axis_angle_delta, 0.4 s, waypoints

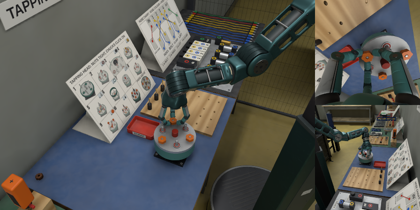R 135 483 98, -1 -1 -100, -96 27 1, 29, tips 0 -23 152, 19 11 152, -20 12 152. Base. Camera -535 770 846, 70 -23 -68, -32 -95 -1

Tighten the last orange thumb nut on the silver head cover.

position: 0.0 0.0 -0.1; rotation: 0.01 0.00 1.00 51.1; gripper: 3.4; thumb: 0.0 -0.2 0.0; index: 0.2 0.1 0.0; middle: -0.2 0.1 0.0
base: 0.0 0.0 0.0
